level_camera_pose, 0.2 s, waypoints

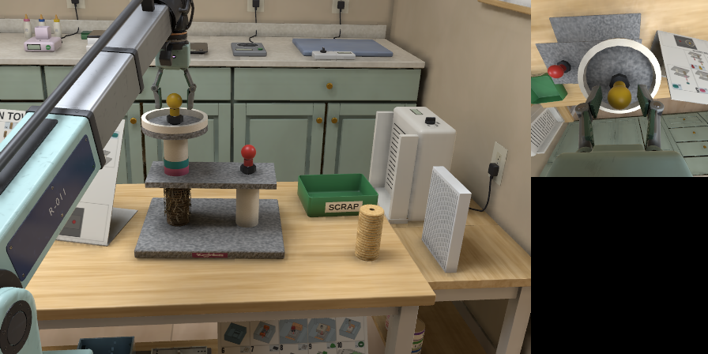R -195 359 1247, 0 100 0, -100 0 -4, 58. Base. Camera 1405, 1 39 92, 100 -3 0
R451590562500600500400500496058 B500500500

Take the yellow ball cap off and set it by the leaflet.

R451590562500600500400500496018
